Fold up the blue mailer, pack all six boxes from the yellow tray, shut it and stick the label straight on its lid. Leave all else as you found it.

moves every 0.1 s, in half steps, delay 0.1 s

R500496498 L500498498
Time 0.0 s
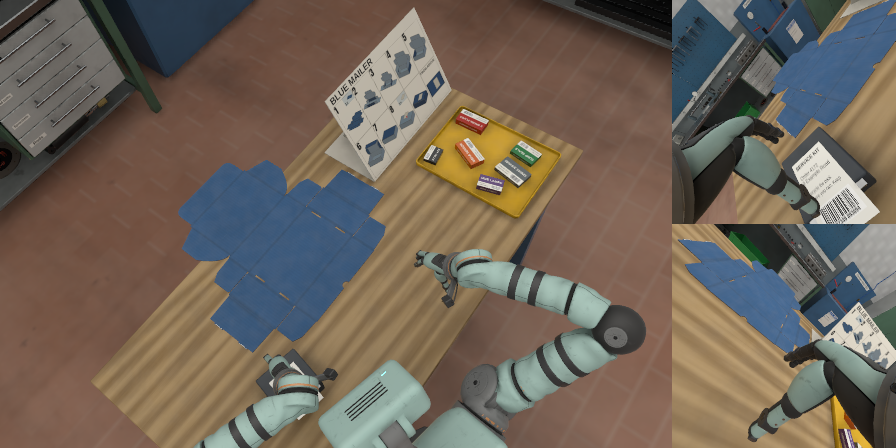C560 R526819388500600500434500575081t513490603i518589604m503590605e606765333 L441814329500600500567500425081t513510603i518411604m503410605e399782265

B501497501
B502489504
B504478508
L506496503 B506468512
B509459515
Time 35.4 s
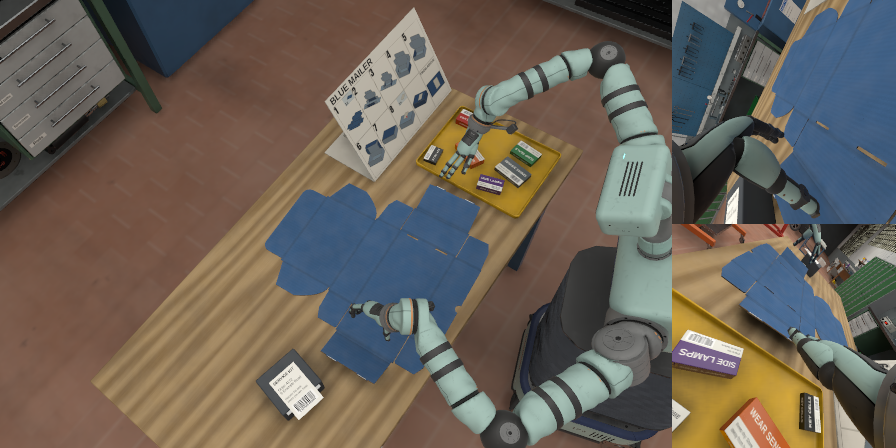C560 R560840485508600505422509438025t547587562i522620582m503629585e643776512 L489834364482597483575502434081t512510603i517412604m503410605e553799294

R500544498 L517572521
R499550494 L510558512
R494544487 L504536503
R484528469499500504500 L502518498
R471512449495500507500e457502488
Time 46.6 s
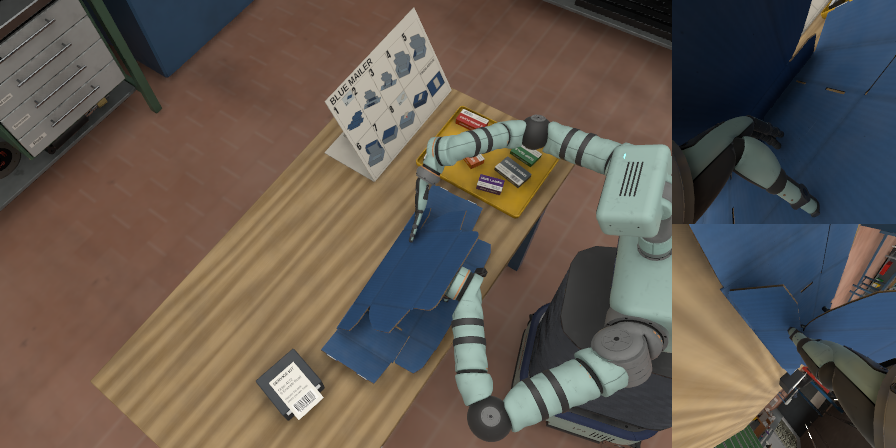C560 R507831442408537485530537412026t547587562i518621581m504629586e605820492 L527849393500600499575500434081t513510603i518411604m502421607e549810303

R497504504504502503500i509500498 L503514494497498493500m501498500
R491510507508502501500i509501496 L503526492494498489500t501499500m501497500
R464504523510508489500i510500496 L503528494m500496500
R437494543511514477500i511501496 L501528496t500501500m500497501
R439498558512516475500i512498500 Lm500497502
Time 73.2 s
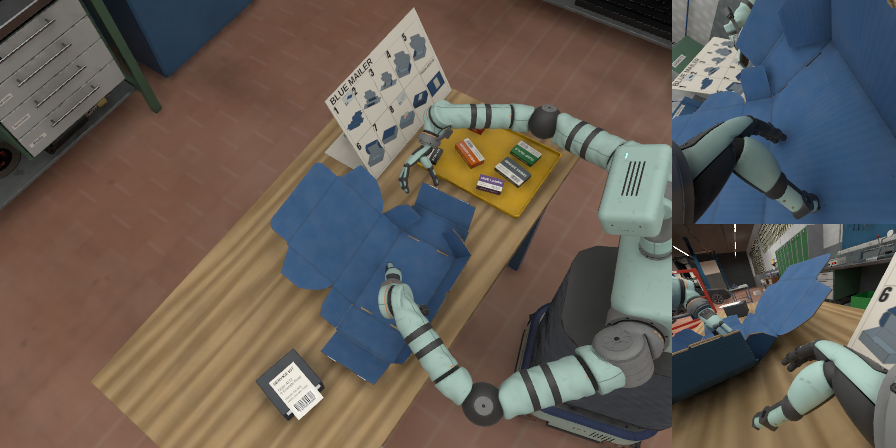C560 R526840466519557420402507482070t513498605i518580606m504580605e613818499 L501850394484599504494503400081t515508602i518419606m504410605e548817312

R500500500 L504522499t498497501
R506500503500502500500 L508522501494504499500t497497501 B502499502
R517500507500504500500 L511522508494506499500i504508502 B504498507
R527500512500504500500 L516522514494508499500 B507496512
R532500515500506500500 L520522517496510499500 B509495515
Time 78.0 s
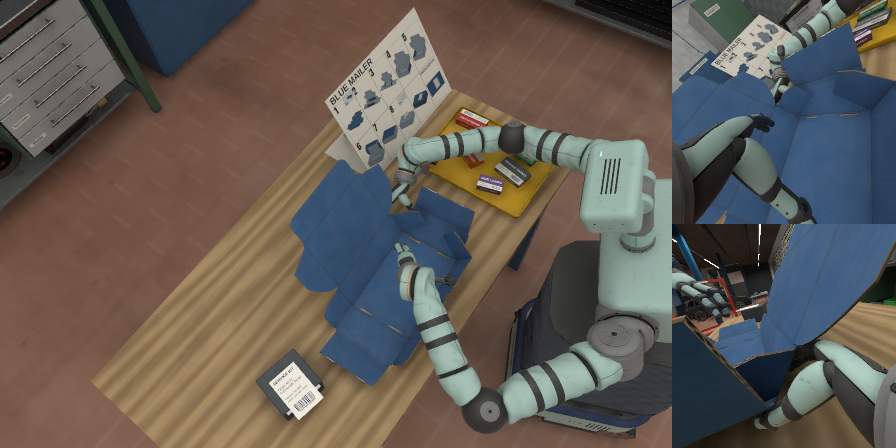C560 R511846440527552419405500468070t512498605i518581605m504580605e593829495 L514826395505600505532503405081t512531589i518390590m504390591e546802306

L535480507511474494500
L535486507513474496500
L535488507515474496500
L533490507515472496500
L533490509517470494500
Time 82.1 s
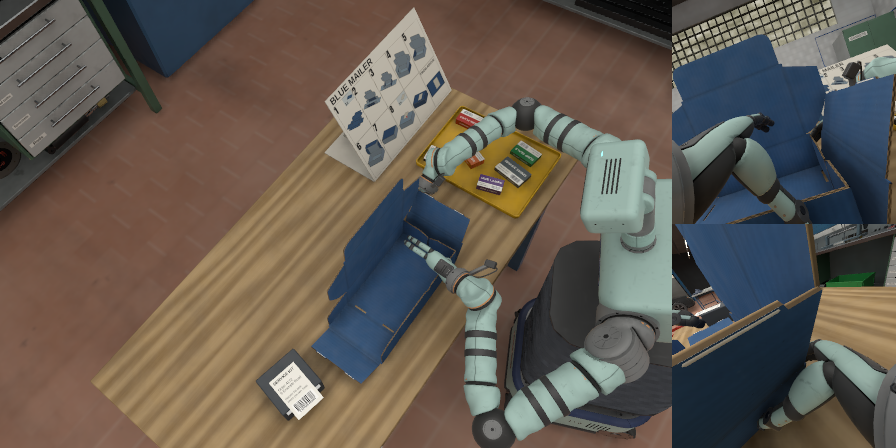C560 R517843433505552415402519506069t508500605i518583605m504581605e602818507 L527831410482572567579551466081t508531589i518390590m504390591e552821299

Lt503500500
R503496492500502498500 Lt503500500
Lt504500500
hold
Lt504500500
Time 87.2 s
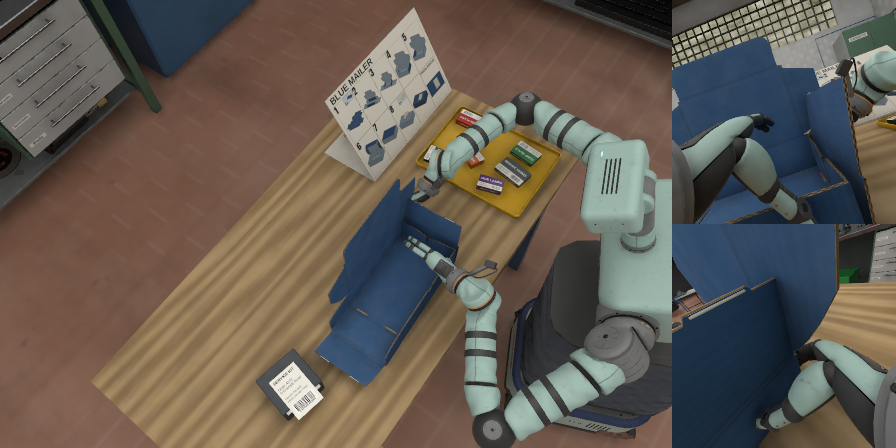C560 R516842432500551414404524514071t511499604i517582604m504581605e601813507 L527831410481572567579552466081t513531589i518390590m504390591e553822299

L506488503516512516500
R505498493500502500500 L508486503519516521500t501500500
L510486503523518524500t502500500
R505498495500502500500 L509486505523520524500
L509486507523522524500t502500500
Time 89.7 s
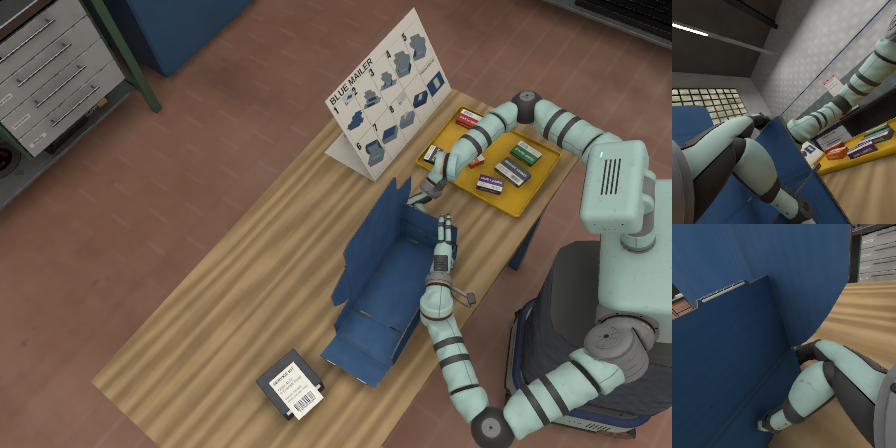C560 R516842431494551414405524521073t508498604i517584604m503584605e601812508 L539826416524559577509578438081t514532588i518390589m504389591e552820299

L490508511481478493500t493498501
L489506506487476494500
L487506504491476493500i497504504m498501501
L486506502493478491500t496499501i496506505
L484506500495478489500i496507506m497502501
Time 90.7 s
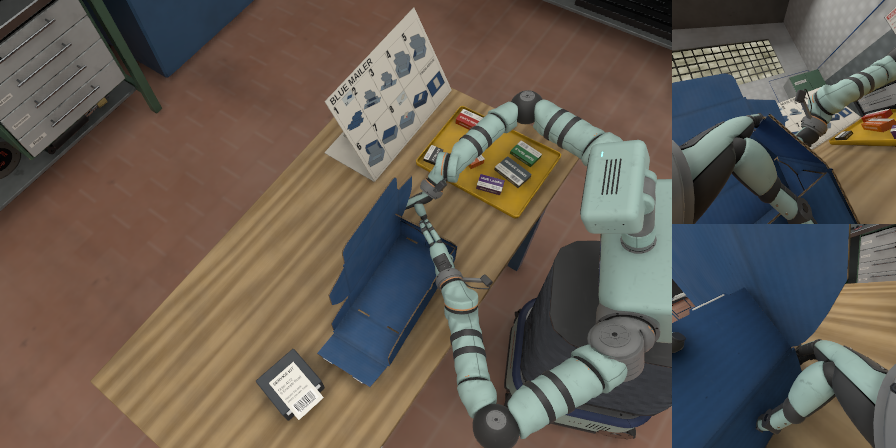C560 R516842431494551414405524521074t509498604i518584604m504584604e601812508 L533828415500568573549564441081t512531589i516391590m503389591e550801297

L488508496492476487500i500504503
L490510497488478486500e491464519
L490510497486478486500i501500500e491460523
L491512495484480486500t499499501i501498499
L493514495482482483500t500500501i502496497
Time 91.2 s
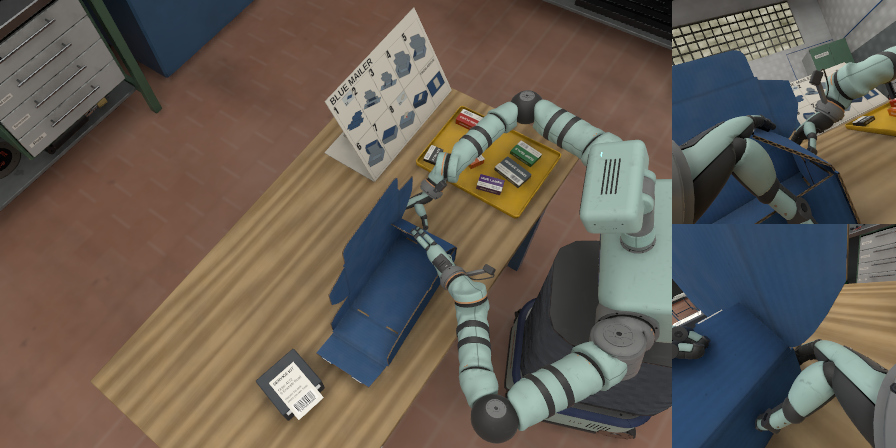C560 R516842431493551414405524522074t510498604i518584604m504584604e601812508 L530831414494575566568552448081t512531589i516395593m504390591e549794300

L495512495484484484500t501500500i501496497m497501501
L495514495486488484500
L498508498490492488500m495503502
hold
L500502500t501500499m496503502
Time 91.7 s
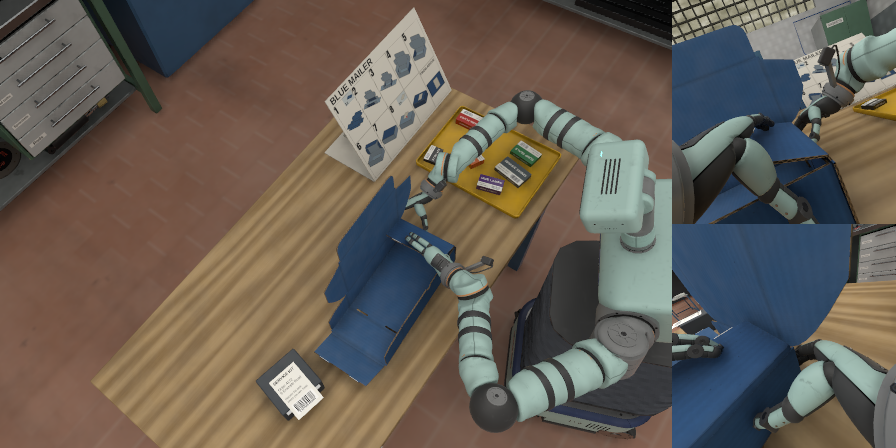C560 R516842431494551414405524522074t512498604i518584604m504584605e601812508 L529834412496582558578538451081t513531589i517391590m504388590e548787304

Lt502500500
hold
R505500495500500500500 Lt503500501m498502502
Lt502500500
hold
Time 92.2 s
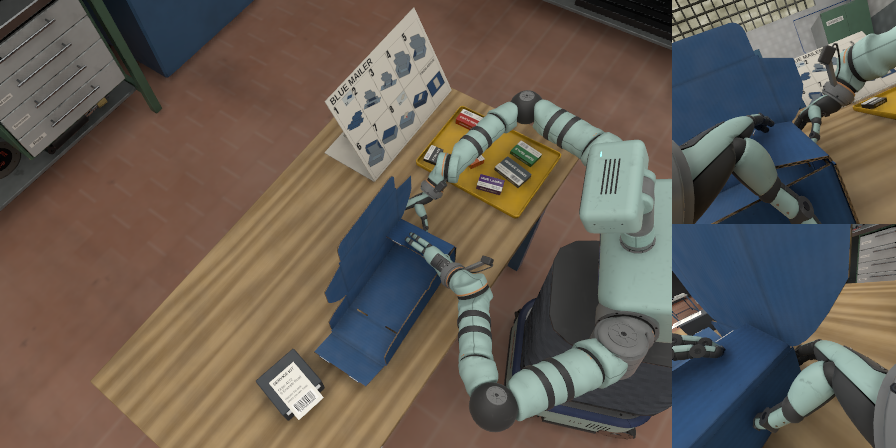C560 R516842431493551414405524522074t512498604i518584604m504584605e601812508 L529834412496582557578538451081t515531589i517390590m502390591e548786304

L500504498495496493500t500499500
L499508496488492484500m499502501
L499514494483490477500t501500500
L499516494482492473500e500456528
L501514496480496473500m497502501
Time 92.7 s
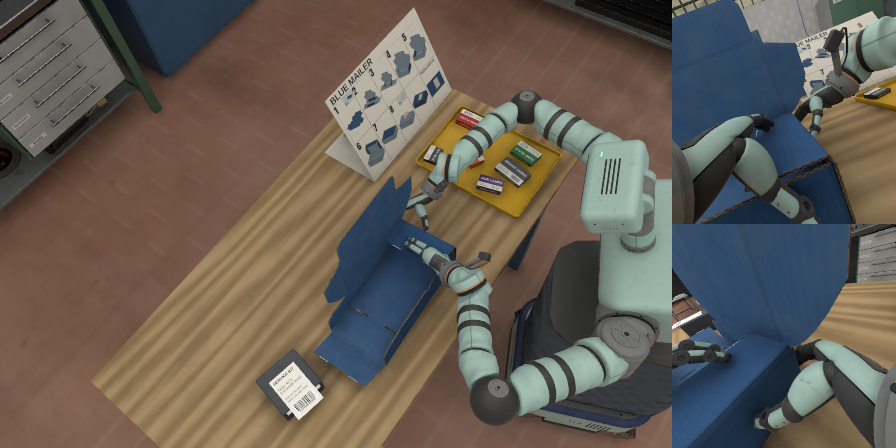C560 R516842430493551414405524522073t512498604i518584604m504583605e601812508 L529836411503586550585524453081t516532588i517390590m504389591e548782306

R503498496 L502510498481502475500t500499501
L504510501483506475500
L506510501483508475500
L508508503485510478500t499499501m499502501
L507506507489512480500t499499500m500502501
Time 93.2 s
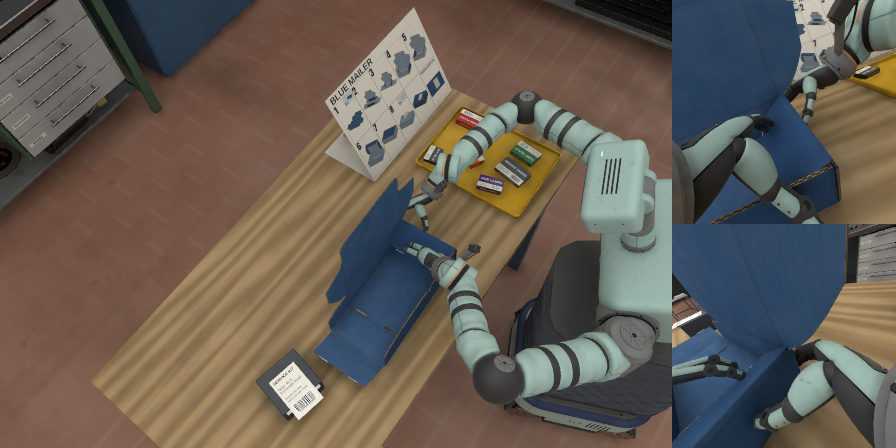C560 R516842430493551414405524522073t512498604i518583604m504583605e601812508 L530839410523590537585500448081t517532588i518390590m502389591e549771314

L507504507488512484500
L509504505490514484500t499499500m501500499
L509506505490514484500i501501501m502499499
L510506503490512484500
R503498496500502500500 L512506504492512487500t500499501m501499500
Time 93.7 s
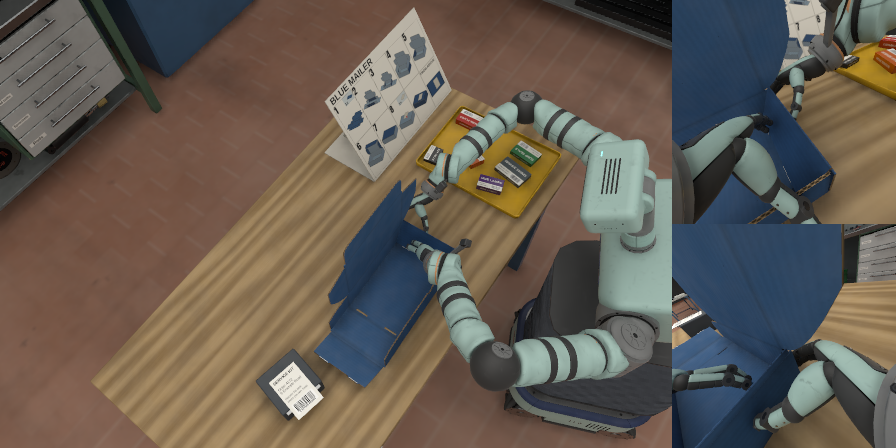C560 R516842430493551414405524522071t512498604i518582605m504582605e601812508 L532841411540588525578482440081t515532588i517388588m503391591e549769319

R505498495500504500500 L511504508495516493500i502504503
R505498493500506500500 L511504508498518498500i504505504
R503500492500508500500 L513502508498516498500i505506505
R501500490500510498500 L513502508498516498500
R501500490500512498500 L513502510498516498500t499499501i507507506
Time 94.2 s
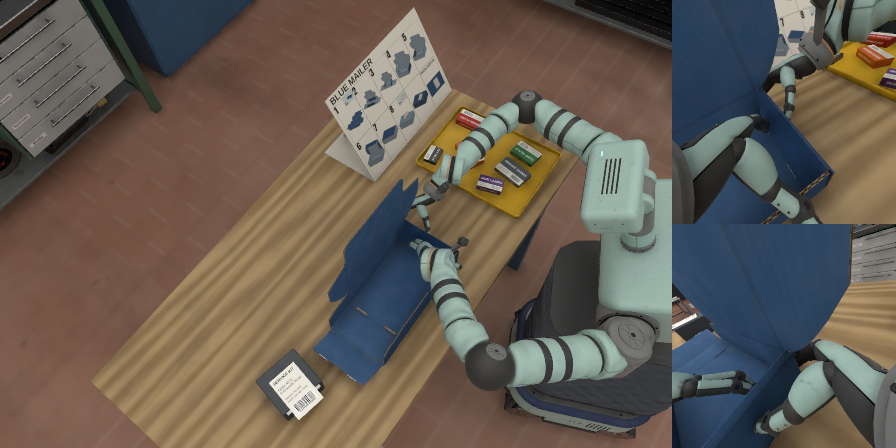C560 R517842430488551415407524527073t509495603i517580605m503580605e602812508 L534841412547587517569476432081t516532588i512387586m502390591e547773320

R500500488 L513502508500514498500i509508507
Lt499499501i511508507
Lt498499501i512508507
R497502490502504502500 Li513509507
Li514509508
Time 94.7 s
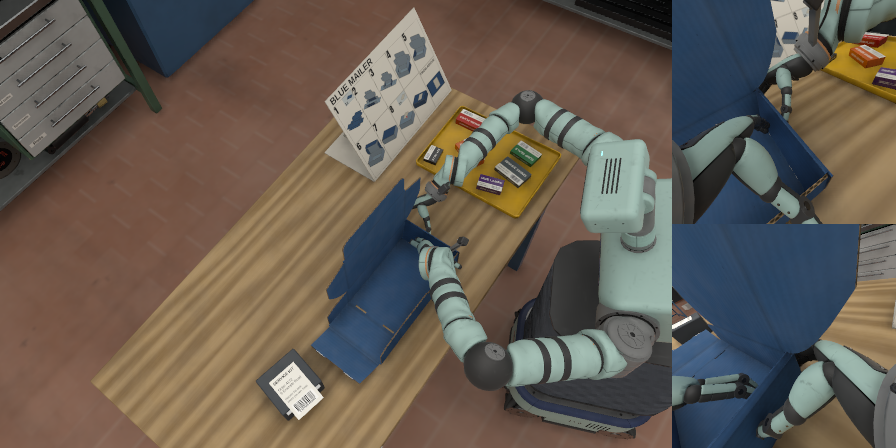C560 R517842430486551415408525530073t506494603i517580605m503580605e602813508 L534841413548587515567476430081t516532589i510388587m501390591e546774321

Li515510508
Lt498499501i516510508
Lt497499501i516511508
R501502492500494500500 L510504501500504498500i517511508
R503502496502484500500 L509504495502498498500i517512508
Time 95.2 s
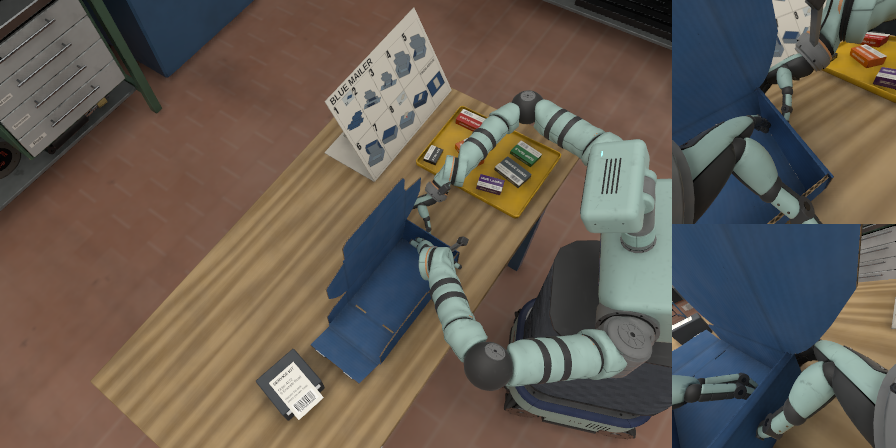C560 R517842430487551415407525529074t506494603i517580605m503580605e602813508 L534841412548587515567475430081t515531589i513389589m502390591e546774321

R502500500502480498500 L509504491502496498500i517511506
R502498502499480494500 L509504493502498498500t497499500
R499494504496484487500 L507502495500500498500t496499500i510506503
R495488503493486479500 Li506503501
R493482503488488472500 Lt497499500i503501500
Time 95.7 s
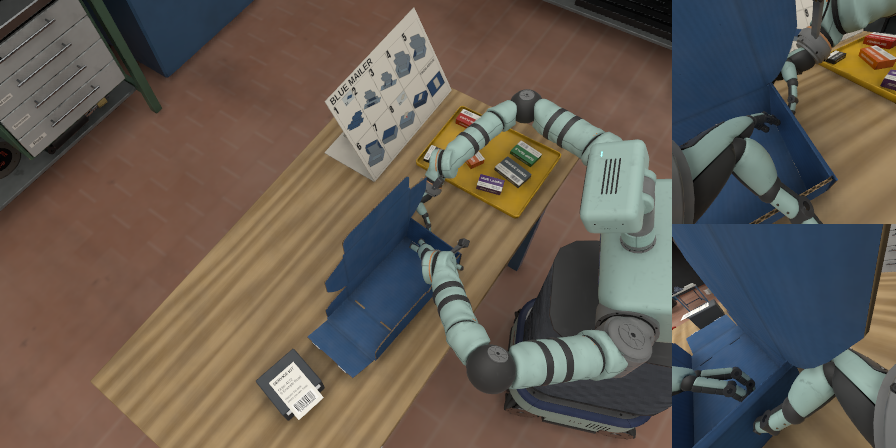C560 R518842431505549413406532513071t510496604i517580605m503579605e600811508 L534841411548586519572475435081t515531589i527396594m503390591e547773319

R493478505484490469500 Li501500500
R491476505484490467500 Li500500499
R491476505484490467500 Li499499500
R492478503484492469500 Lt499499501i498499500
R494482501488498474500 Lt500499501i498499500
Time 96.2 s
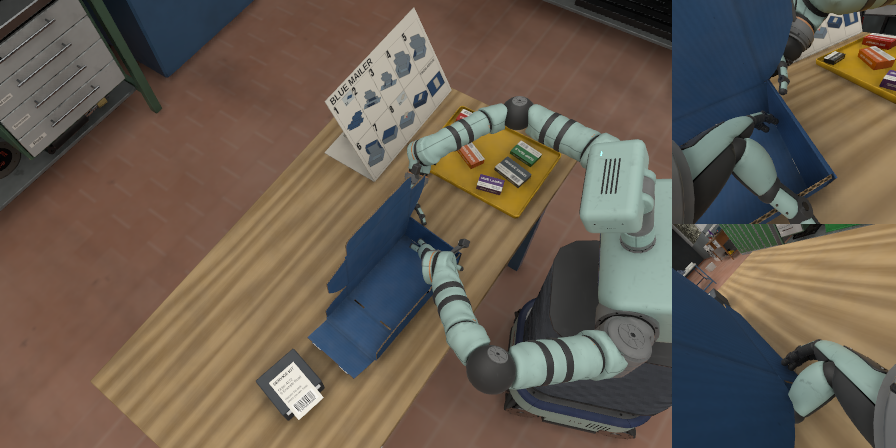C560 R516837433524531408419558498070t511498604i518579605m504583605e595811503 L534841411548586519571475434081t514531588i525392591m503390591e547773319

R498486498492506483500 Li498500500
R503490494495516489500i500501501m499497501 Lt500499500
R505494491499526494500e512484514 Li499501500
R506496489500532498500e516476518 Lt500499500i498501500
R506496489502534500500t503502501i500498500m498494501
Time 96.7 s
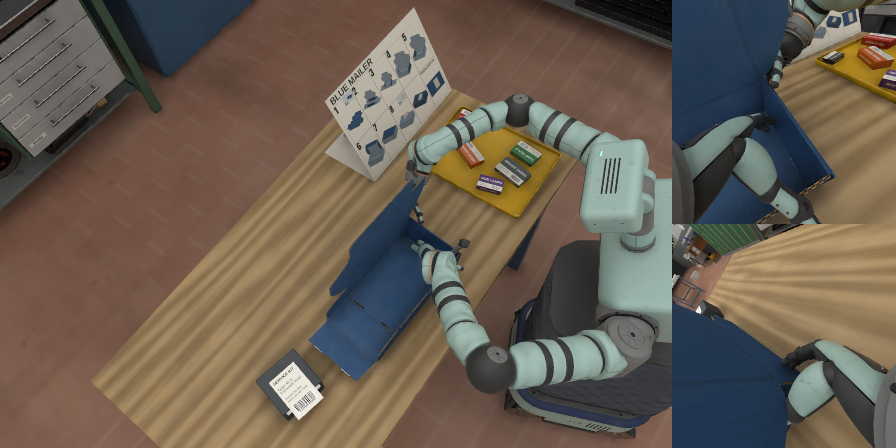C560 R515835432512523404425566507071t510498604i518580606m505583605e595809503 L535841411548586519571475434081t515531588i520390590m503390591e547773319

R506498489502534500500t503506501i500495500m499493500 Li499501501
R506498487502528500500t502509501i500495500 Lt501499501
R508498487504520501500t501508501
R508502489510506503500 L504502501500502498500
R505510491516494504500 L504504499497502495500
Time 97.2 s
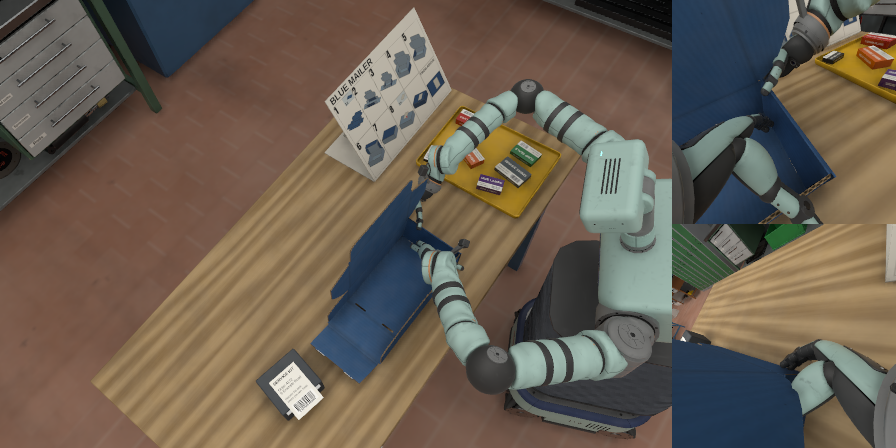C560 R515835431488524404428565526063t513503605i517575606m504582605e599801508 L535841411548586519571475434081t516532588i517391590m503390591e547773319

R504516488518490501500t498501500m499495500 L504504499495502493500e494508513
R501516490519488497500t495500500i500501500 L504504501495500491500
R501512490t493500500m499498500 L504504501495500493500i503500501
R503504490508496499500t493500500i500502500 Li504500500
Lt498499501
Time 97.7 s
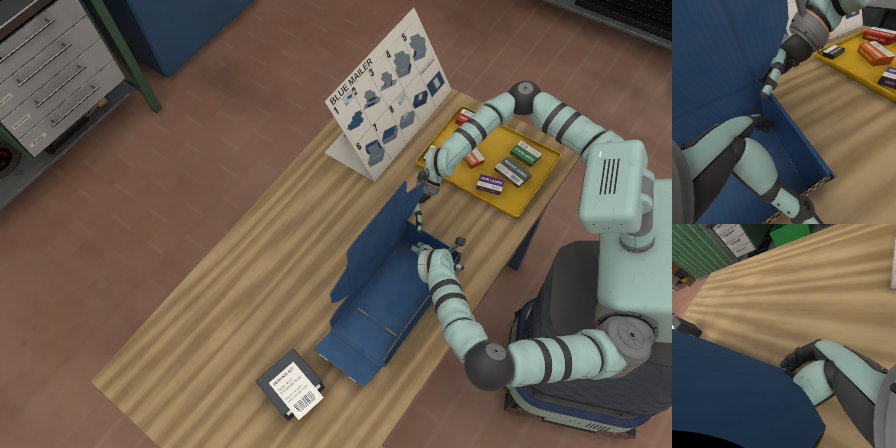C560 R515839430494534406426562528064t520500605i517575606m504578605e597800506 L535842410553583516569468435081t516532588i516390590m503390591e547773320

Li505500500
Rt491500499i500501499 Lt499499501
R503502490506498499500 L508502501500506498500
R504506488508496497500t491500500 L512504502499512496500i505500501
R504508486t492501500i500501500 L514504504499514496500i506500501
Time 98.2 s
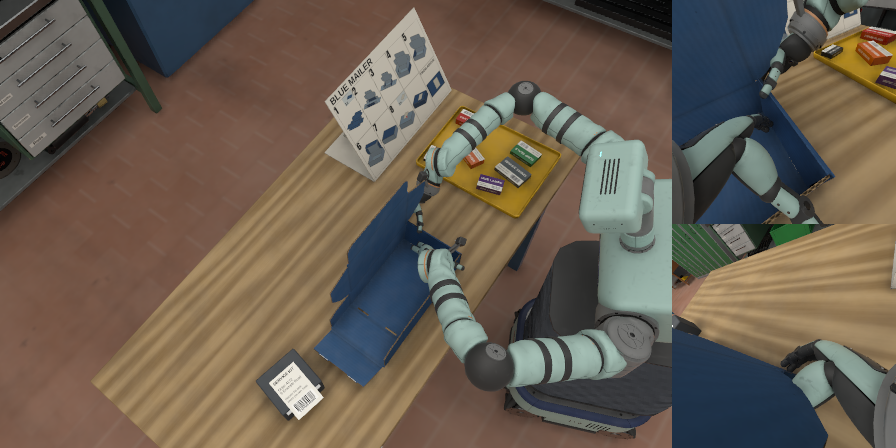C560 R515839430494535407427562528066t521499604i518577605m504578605e597800506 L536842410554583514568467434081t516531589i516390589m503390591e547773320

R504506486510496499500t492503500i500499500m500498500 L511502506500512498500t498499501
R504506486512496504500 L509502505500512500500
R506504487513496506500t491504501 L509502505500512498500i509502502
R506504487515496508500 L509502505500510498500t496499500i510502502
R504506484517498510500 L508502503500510498500t495499500i511502502
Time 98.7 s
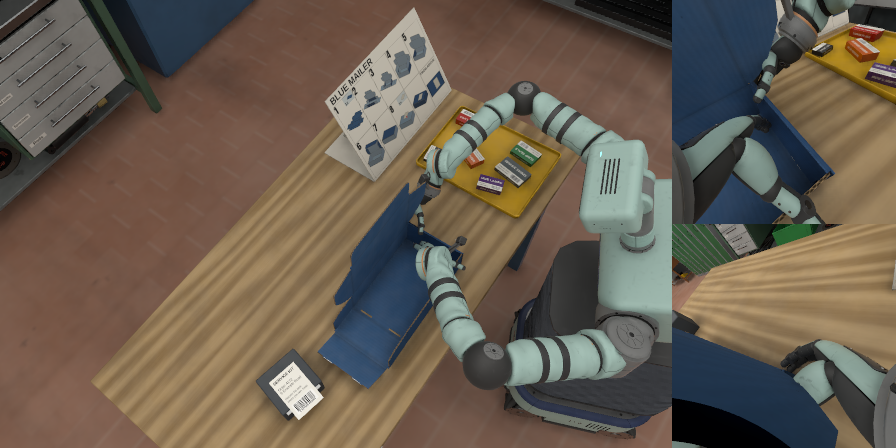C560 R516840430495538408425559529067t524497604i518576605m504577605e597800506 L537842411555583510564466431081t517531589i512389589m503390591e546775321

R504506484517500510500t488503501i500504500m500503500 L508502503i512502502
R504506484515500510500t489504501i500503500m500503500 Lt496498501
R504508484515500510500t491503501i500504500m500504500e489490490 Lt496498501i513502502
R504508484515500510500t488504501 Li514502502
R504506484t486504502i500501500 Li514502502
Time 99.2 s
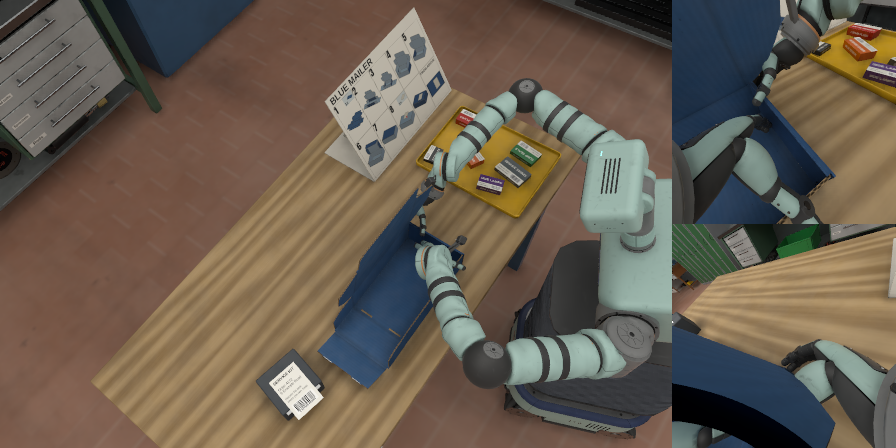C560 R517841429491542410420551532073t529494603i518580605m504580605e597799506 L537842411556583509563465430081t516532588i514390589m503390591e546775322

Rt483505502 Li514502502
Rt481506502 Li515502502
Rt479508502 L505502505504508501500
Rt477509501 Li515502501
Rt475510501 Lt495497502i516502501
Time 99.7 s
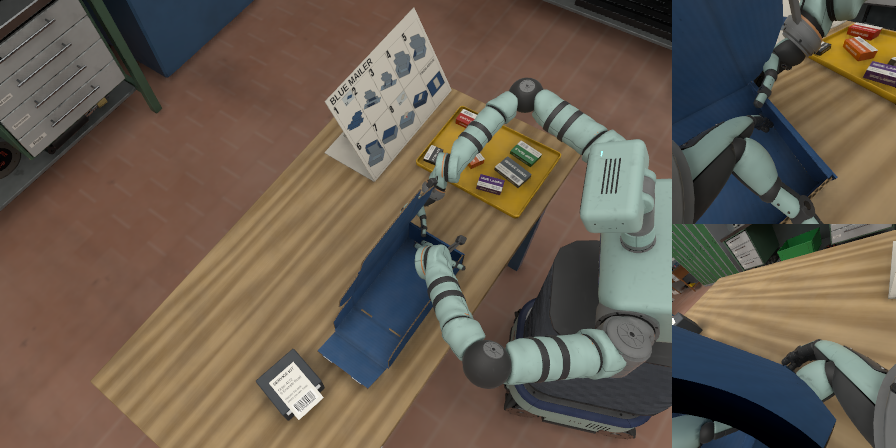C560 R517841429490542410420550532074t528494603i518581605m504581605e598798506 L537842411556583509563465430081t516532588i515391591m503390591e546775322

Rt473511501 L506502499506500503500i516502500
Rt472511500 L505500491509488507500i517502500
Rt472512500 L504498484512484512500
Rt471513500 L500496484518486515500i511501499
Rt471513500 L494492483520488517500
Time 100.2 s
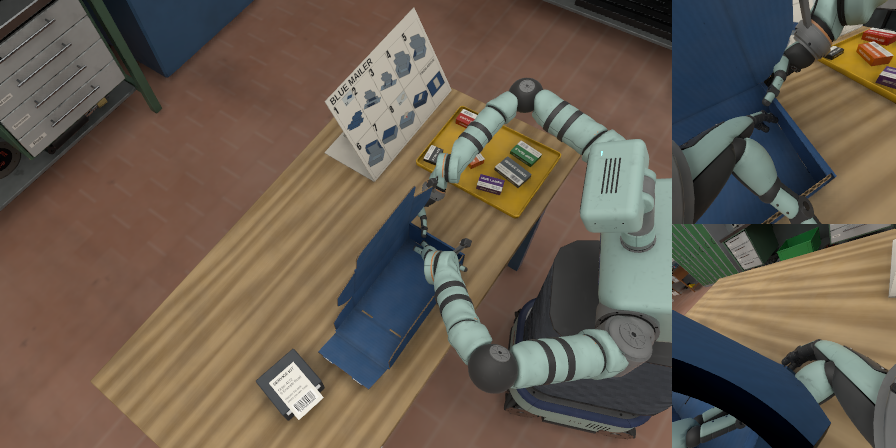C560 R517840428490541410420551532073t526495603i518581605m504581605e597798506 L537841409549585519572473437081t515531588i529392591m503390591e548772319

Rt471513499 L491488480521490519500i502499499e516482472
Rt470515499 L491484480519492521500i499499500
Rt470516498 L490480482513492520500t499499501i493498500
Rt469517497 L490466482505490521500i490499501
Rt469518497 L490442484499490522500t501502500i490499500
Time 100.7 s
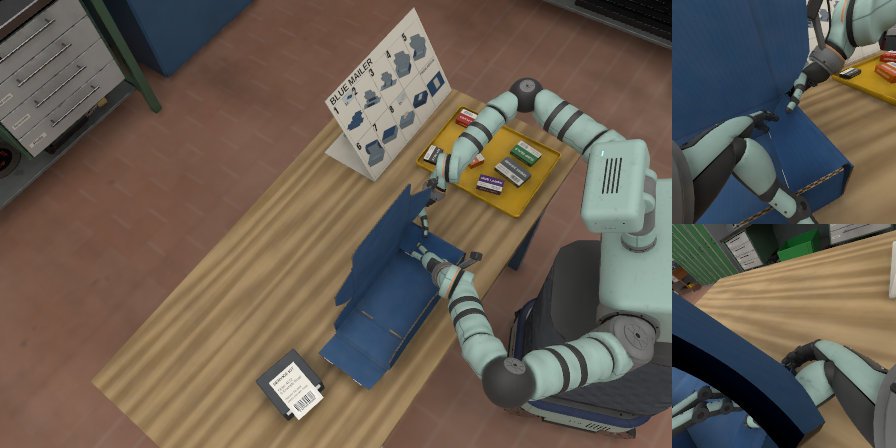C560 R517840428490542410420551532074t521494604i518581605m504581605e597798506 L533837405530588536582496442081t512529590i528390590m503390591e552766311

L490426486495490521500i492500500
Rt471519497 L490422486491492519500t500502499
L493440491492494513500e524462501
Rt472519497 L497470495
hold
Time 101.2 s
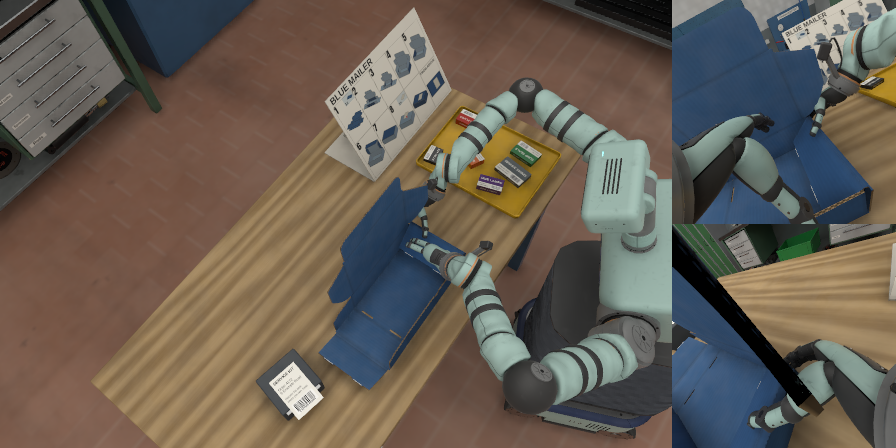C560 R517839428490543410420551533072t518496604i518581605m504581605e597797506 L530821402512593533585507448081t513531589i518390590m504390591e560757307

hold
Rt473519497
hold
hold
Rt473520498 L498500498
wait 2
